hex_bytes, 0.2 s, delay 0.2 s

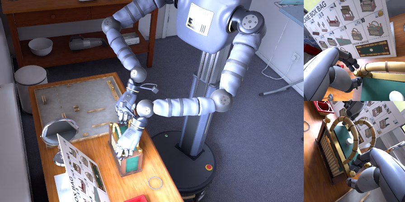R -21 1055 1037, 0 100 1, -50 1 -87, 20, tips 16 29 125, 24 64 126, 7 65 126, -10 40 64, -22 40 57. L -20 1053 838, 0 100 1, 59 0 81, 21, tips 15 -29 124, 24 -65 125, 6 -65 125, -10 -40 63, -22 -39 56. Base. Camera 1202, 6 67 74, 100 -9 0

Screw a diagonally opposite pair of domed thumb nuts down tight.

800800800800800800C8A8008008008008008008008008008008008008008008008008008008077F47ECC838008008008008008008008008008027FE81580A80180C800800800
